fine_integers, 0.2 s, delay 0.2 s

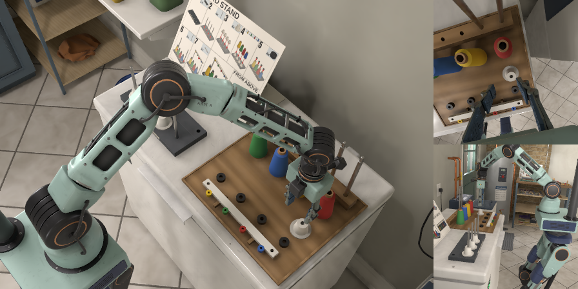R 513 -295 115, 0 0 -100, -9 -100 0, 58. Base. Camera -35 -553 1209, 40 42 -82, 72 -70 -1
51309,-29548,11509,-31348,1366,78,5802,0,0,0

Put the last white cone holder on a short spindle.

51433,-31467,8149,-31503,1387,-25,5803,-18,16,-1
